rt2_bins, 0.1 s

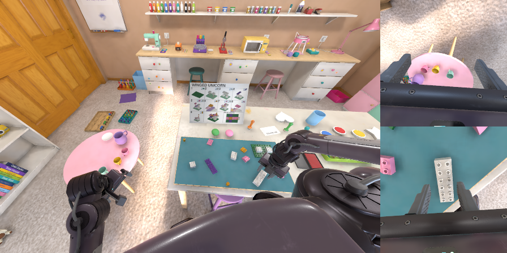R 222 -491 73, 0 0 -100, -94 -35 0, 44. L 395 185 158, 27 -3 -96, -56 81 -18, 110. Base. Head -22 48. Camera 125 -32 731, 62 -25 -74, -38 -93 0

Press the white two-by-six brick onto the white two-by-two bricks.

0 127 130 127 127 128 129 152 128 128 128 128 128 128 0 128 128 128 128 128
